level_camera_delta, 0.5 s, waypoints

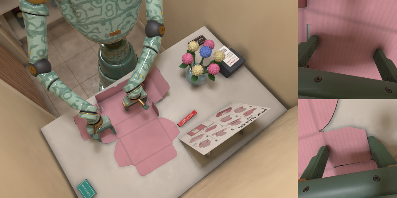R -225 1130 228, 24 92 -31, -89 8 -45, 72. L -82 1133 399, 0 100 0, -87 0 -50, 100. Base. Camera 1148, -1 94 35, 100 1 0

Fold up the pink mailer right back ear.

R504479501524503473498 L501509501500500501500 B500500500
